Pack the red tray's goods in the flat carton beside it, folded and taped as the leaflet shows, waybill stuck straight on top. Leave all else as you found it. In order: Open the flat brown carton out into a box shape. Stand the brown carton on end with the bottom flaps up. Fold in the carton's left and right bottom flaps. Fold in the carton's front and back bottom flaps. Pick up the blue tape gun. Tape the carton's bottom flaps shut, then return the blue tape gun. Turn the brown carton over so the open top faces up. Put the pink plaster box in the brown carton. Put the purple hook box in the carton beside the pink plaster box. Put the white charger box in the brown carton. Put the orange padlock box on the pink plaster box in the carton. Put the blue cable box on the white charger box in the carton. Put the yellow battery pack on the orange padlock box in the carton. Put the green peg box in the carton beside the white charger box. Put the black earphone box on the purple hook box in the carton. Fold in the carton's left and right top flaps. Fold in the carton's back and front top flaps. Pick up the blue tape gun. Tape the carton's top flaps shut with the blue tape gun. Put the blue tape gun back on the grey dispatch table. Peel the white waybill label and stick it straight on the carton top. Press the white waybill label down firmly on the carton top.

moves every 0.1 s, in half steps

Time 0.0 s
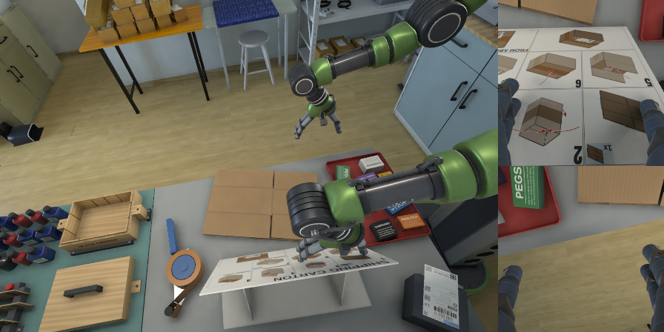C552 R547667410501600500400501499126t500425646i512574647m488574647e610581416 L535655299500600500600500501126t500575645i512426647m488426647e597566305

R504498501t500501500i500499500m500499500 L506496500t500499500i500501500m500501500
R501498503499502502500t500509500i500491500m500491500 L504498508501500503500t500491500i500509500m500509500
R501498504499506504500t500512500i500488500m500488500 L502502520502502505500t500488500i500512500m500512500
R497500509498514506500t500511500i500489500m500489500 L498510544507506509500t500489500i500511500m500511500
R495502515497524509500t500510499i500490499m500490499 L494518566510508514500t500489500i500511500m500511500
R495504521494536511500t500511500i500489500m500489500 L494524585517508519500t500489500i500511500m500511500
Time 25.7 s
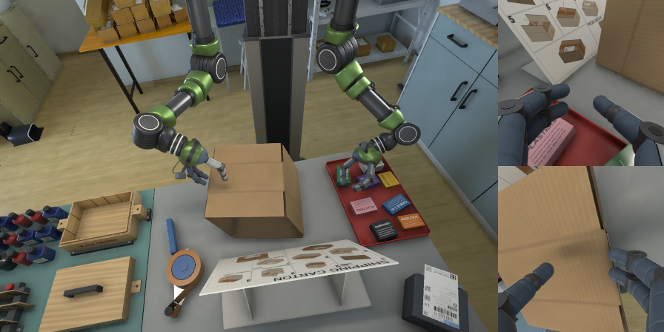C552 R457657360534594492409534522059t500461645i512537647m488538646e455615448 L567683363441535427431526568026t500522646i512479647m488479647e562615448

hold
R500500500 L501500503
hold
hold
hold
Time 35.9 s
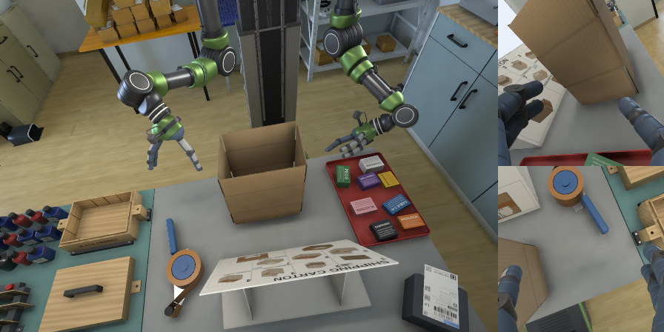C552 R430644365494591459401500514126t500425646i512574646m488574646e463616460 L560670390413517454474564572082t500550646i512451647m488451647e572616471

hold
hold
hold
L500500500
hold
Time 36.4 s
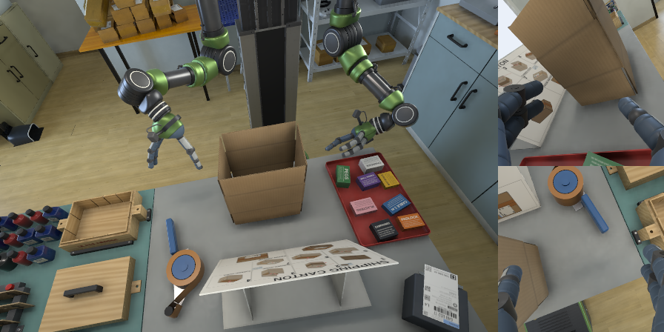C552 R430643366494591458401500514126t500425646i512574646m488574646e463616460 L560670391413516454474564572082t500550646i512451647m488451647e572616472

hold
hold
hold
L496490501506490496500
L491482495516476491500
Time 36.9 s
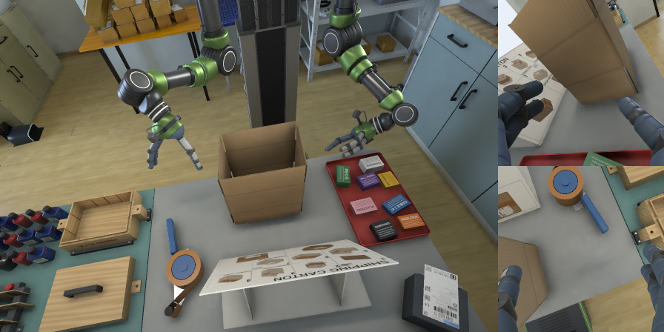C552 R430643366494591458401500514126t500425646i512574646m488574646e463616460 L559670390414518452473563573082t500550646i512451647m488451647e572616472

L482466485532454488500
L474452478549436487500
R501498504 L467438474564422493500
L466430471572414500500
L466430469576412512500
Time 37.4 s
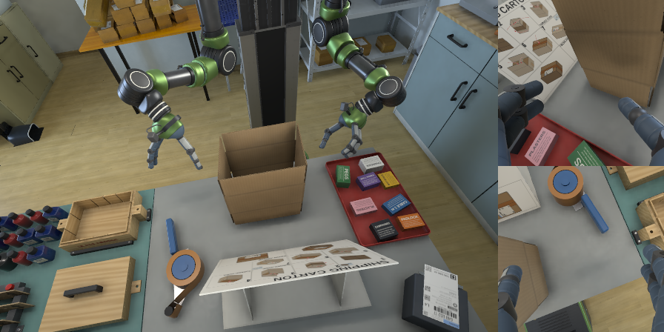C552 R430643366494591458401500514126t500425646i512574646m488574646e463616460 L554660384445548431441537572082t500550646i512451647m488451647e565614488

R501498503500498500500 L467430467579412521500
L468434465580416532500
R501498503 L469436466580420538500
L471442469578424544500
L474446472573430545500
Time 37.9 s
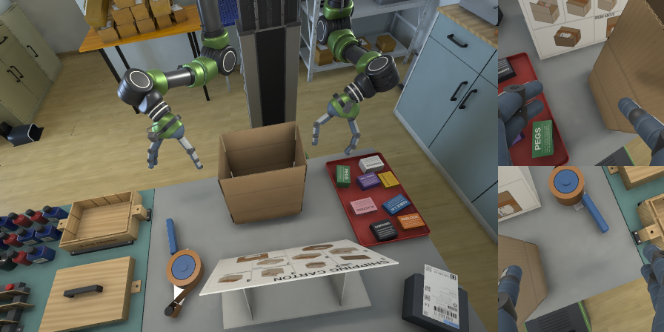C552 R430643366494591458401500514126t500425646i512574646m488574646e463616460 L549647377470576443406487532082t500550646i512451647m488451647e568614489

L480458478560444540500
R502498505 L486468487545460530500
L492482493525478519500
hold
L499496502505496504500
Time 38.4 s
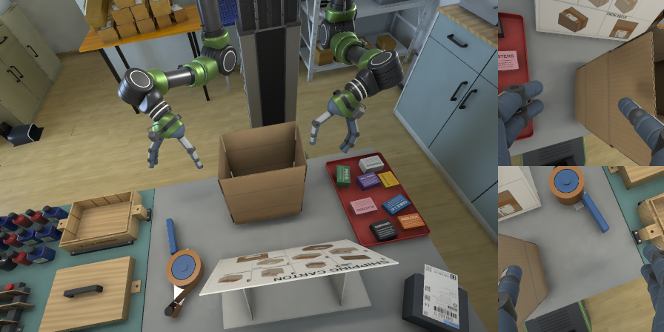C552 R430643366494591458401500514126t500425646i512574646m488574646e463616461 L546643374468584456406466505082t500550646i512451647m488451647e569615483

hold
L501500503500500500500
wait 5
L501498503
hold
hold
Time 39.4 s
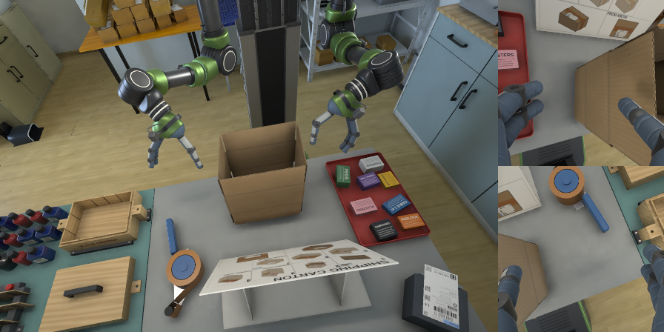C552 R430643366494591458401500514126t500425646i512574646m488574646e463616461 L546643374468584456406466504082t500550646i512451647m488451647e569615483

Rt500499499i500502500m500502500 L501500503
Rt500491495i500509496m500509496
Rt500481489i500519490m500519490
Rt500476484i500524485m500524485
Rt500480485i500521485m500521485
hold
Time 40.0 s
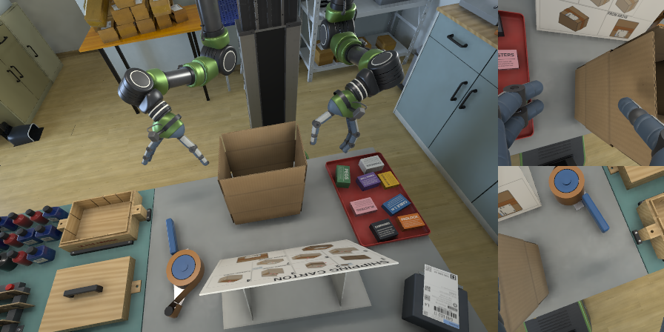C552 R430643366494591458401500514126t500402632i512597634m488597634e463616461 L546643374468584456406466504082t500550646i512451647m488451647e569615483

hold
hold
hold
R509500503 L492498499
R520500503 L482498498
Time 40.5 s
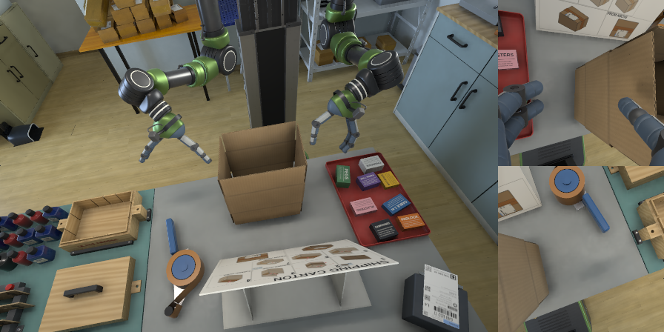C552 R431643366494591459401500514126t500397627i512602629m488603628e463616461 L546643374468584456406466504082t500550646i512451647m488451647e569615483

R536500506 L465500496
R551500507 L451502494
R560504510 L443506493
R564510510498500499500 L439508494
R564518512 L436516495
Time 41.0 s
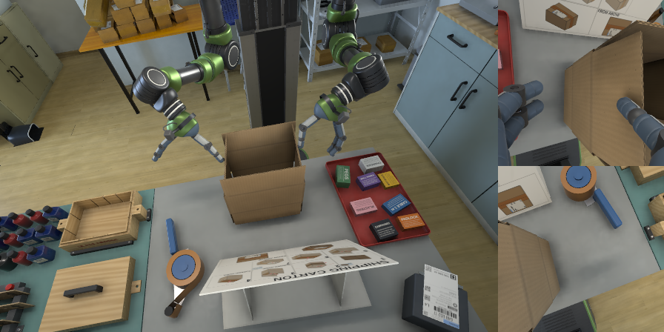C552 R442644367494591458401500514126t500398628i512602629m488603628e466615466 L536644373468584456406466504080t500548645i512451647m488451647e570615482

R564526512t500499499 L436526495
R560538510t500498498 L441538494
R554548510 L447548494t500504500
R545558509t500497497 L457558496t500505500
R535564508t500497497 L467564497
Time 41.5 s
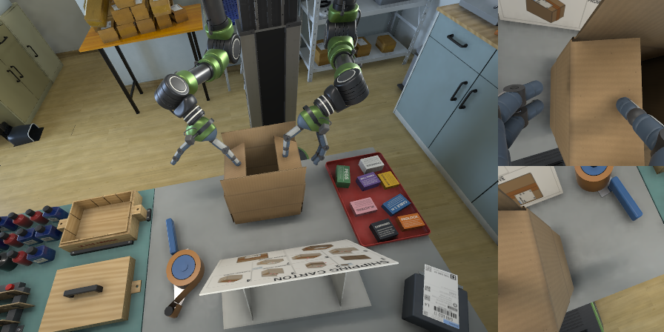C552 R452652369495591458401501514126t500398628i512602629m488603628e467614474 L525652371467584456406466504080t500548645i512451647m488451647e571615480

R521568505t500497497 L481566500t500505500
R509566503 L491564501t500504500
R499556502t500497497 L499554502
R495542502t500497497 L503540503
R496512501 L504510501t500499500
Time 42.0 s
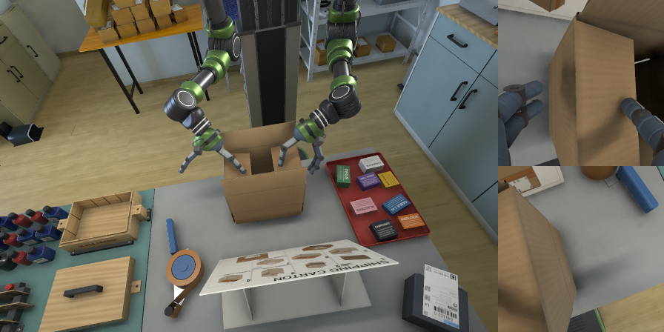C552 R454663369495591458401501514126t500397627i512602629m488603628e468614476 L523663371467584456406465504085t500554645i512451647m488451647e571615480

R496482501t500497497 L504480501
R496454501 L509450503t500498500
R494434500 L521428505t500497500
R488426498 L540414507t500496500
R487426495 L556406509t500496500
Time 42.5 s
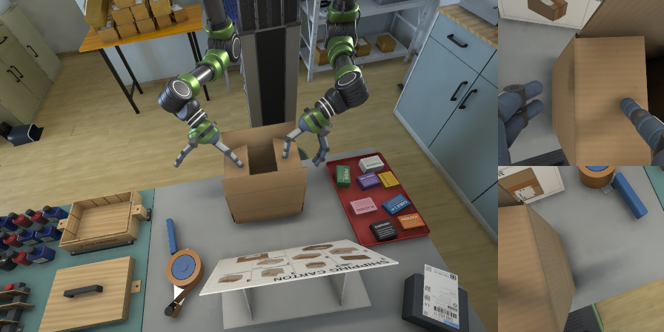C552 R453653369495591458401501514126t500397627i512602629m488603628e468614475 L527652372467584456406466504083t500551645i512451647m488451647e571615481

R487432494 L566406512497504497500t500496501
R494438492502500501500t500498498 L564410518494508492500t500499500
R515450488504498501500t500499499 L543418528488518481500
R538462483504494501500 L518426540479530469500t500501500
R563478477506492502500t500499500 L490438554469544455500
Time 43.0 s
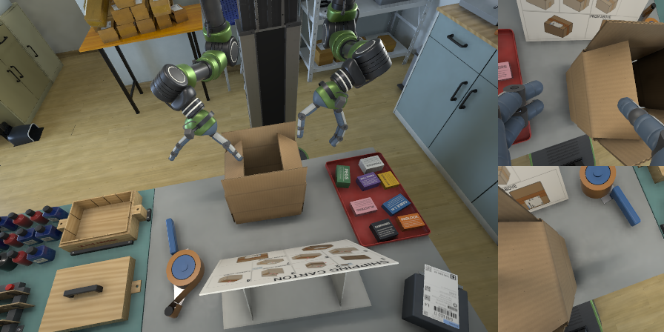C552 R455642366494591459401499512126t500397627i512602629m488603628e465615470 L537634376472583453404478518081t500550645i512451647m488451647e571615482

R581488475506492502500 L470444562460554446500
R592492473506490502500 L458450566455560440500
R596496474506490502500t500501500 L453452568455562440500
R598496473506490502500t500501500 L451454568455564440500
R595498476508490501500 L450460570455564440500
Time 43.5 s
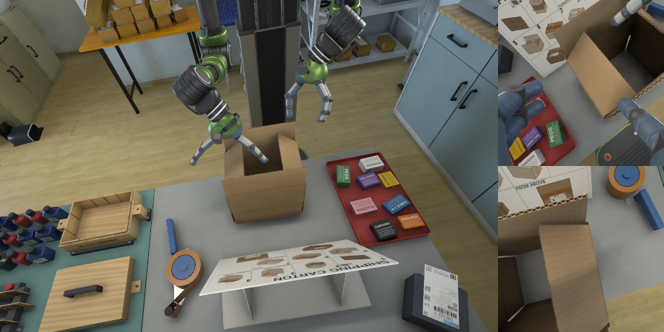C552 R474641360495593463400497506126t500398627i512602629m488603628e462615464 L528624389482575437422528556082t500550646i512451647m488451647e575614489

R588498478506492500500 L447478568455566440500
R579502485504494499500 L440502568460568439500
R568506492 L435528566462570440500
R558510497 L428550566463570441500
R551512499500498500500 L424564567465570441500
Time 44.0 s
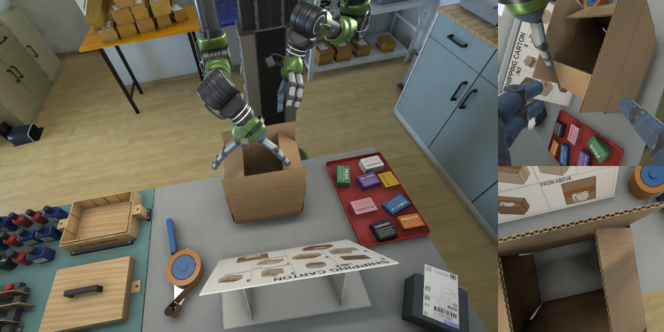C552 R489642357495594466400496502126t500399628i512602629m488603628e461616458 L515627402478563425475570567082t500550646i512451647m488451647e585613491

R547514499 L425570563467568444500
R540522501 L432566550470560452500
R532534500 L441562535477548462500
R521548501 L454552511485532476500
R510560501 L464546494492518487500
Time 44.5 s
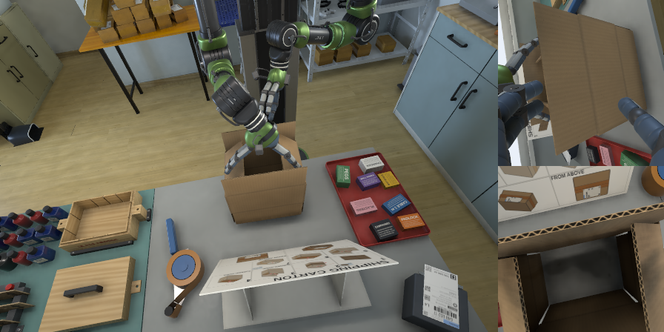C552 R496649356495594466400496502126t500399628i512602629m488603628e462616457 L502640410469557424520582553082t500550646i512451647m488451647e589613485

R505566504 L471540481
R501566504 L476534479
R501554504 L481528481
R499542504 L488520485
R499530504t500498499 L493512491
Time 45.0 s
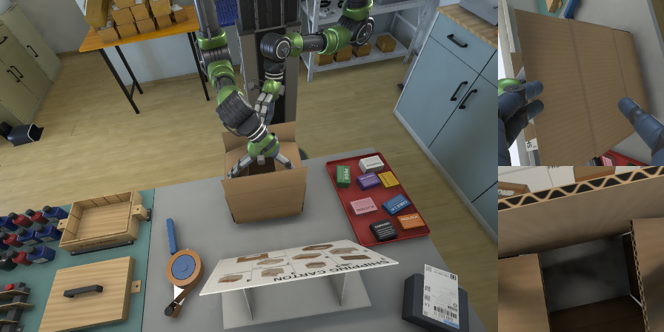C552 R496658356496594465400496502126t500398628i512602629m488605626e461616459 L498646406468557424522582552082t500550646i512451647m488451647e585614483

Rm500497503
Rt500499499m500496503
R499518502m500494504
Rt500503502m500493505
Rt500504503m500493505
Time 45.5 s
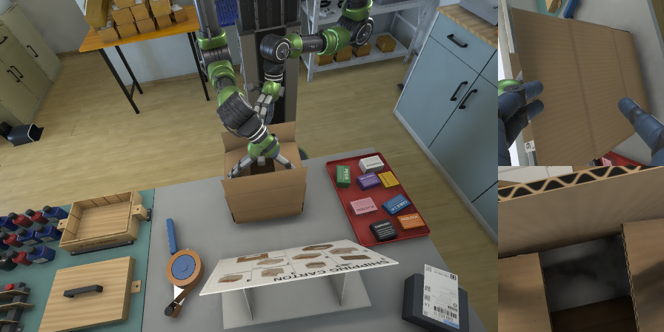C552 R496659356495594466400496502126t500395625i512602629m488605627e461616459 L498647405468557424522582552082t500550646i512451647m488451647e584614482

Rt500504503
Rm500493505
L499498496
Rt500503503m500492506
hold
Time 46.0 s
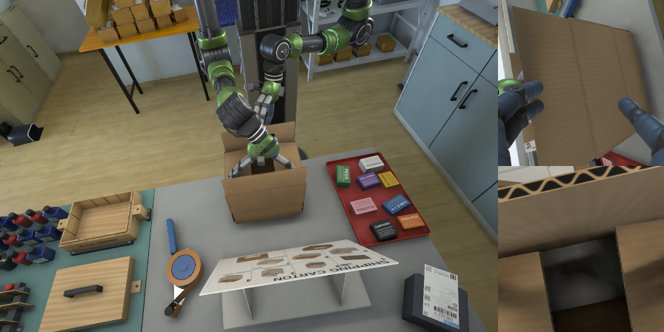C552 R496659356497594466400497502126t500395625i512602629m488604627e461616459 L498647405468557424522582552082t500550646i512451647m488451647e584614482

Rt500504503m500491506
hold
Rt500506505
hold
R499516502t500506504 L501500496
Rm500491506 L501500492
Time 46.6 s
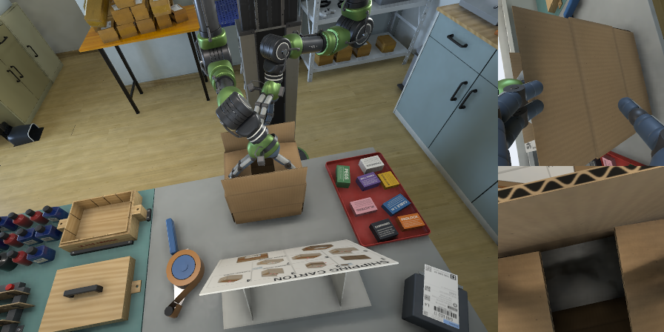C552 R497659357497594466400497502126t500397626i512602629m488603628e461616459 L498647405468557424522582552082t500550646i512451647m488451647e584614482

L501500485
L502500475
Rt500504503 L503500467
Rm500491506 L505500461
L504504457
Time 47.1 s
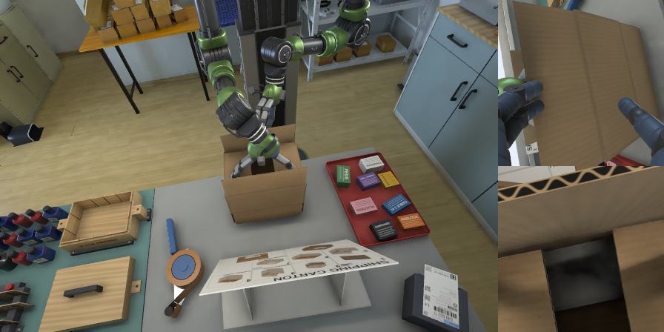C552 R497659356497594465400498502126t500398627i512602629m488600630e461616459 L498647400467557424522582552081t500550646i512451647m488452647e582615482

Rm500494504 L506510453
Rt500504503 L506518451
Rm500495503 L508528452m500498500
R496512505m500496503 L509538456
R497508503t500503503 L508546465
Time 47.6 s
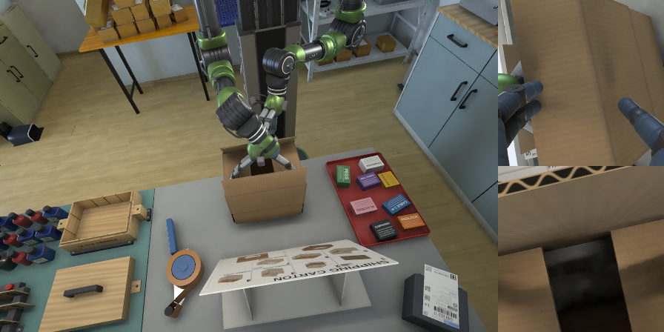C552 R497659356497594465400498502126t500398627i512602629m488600630e461616459 L499651391467556424523583552083t500550646i512451647m488448646e578615480

R497494501t500503502m500497502 L505546474m500501501
R499476497m500498502 L503544484m500504501
R499454496 L501540492m500507501
R498434493m500501500 L501534498m500511501
R491418490t500497498m500503498 L500530500m500513501
